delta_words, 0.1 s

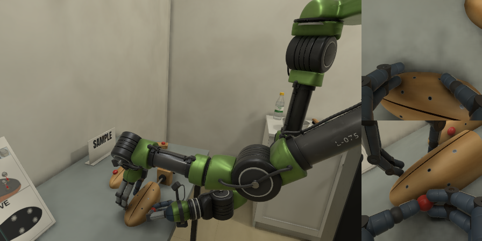R -74 520 606, -82 41 40, 54 29 79, 7, tips 0 -10 124, 12 14 128, -12 14 129. L -150 503 650, -19 98 4, 37 3 93, 56, tips 0 37 146, 12 -33 147, -12 -38 147. Base. Camera 543, 2 32 95, 100 -5 0

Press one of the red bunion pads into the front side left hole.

R left 9 down 4 away 5 tipaway 0 close 7t500514492i500486495m500486493 L right 5 down 5 near 2 tipright 1 close 3t500498500i500500500m500504500 B500500500
